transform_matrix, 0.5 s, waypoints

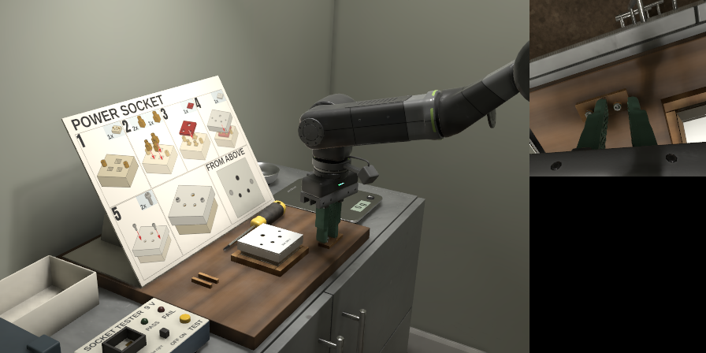R 638 165 50, 0 0 -100, -10 99 0, 21. Camera -58 892 550, 72 -59 -36, -63 -78 1
matrix: -0.995 -0.101 0.003 0.638 -0.101 0.995 0.001 0.165 -0.003 0.000 -1.000 0.050; gripper: 0.021

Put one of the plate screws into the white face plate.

matrix: -0.995 -0.101 0.003 0.638 -0.101 0.995 0.001 0.165 -0.003 0.001 -1.000 0.049; gripper: 0.000
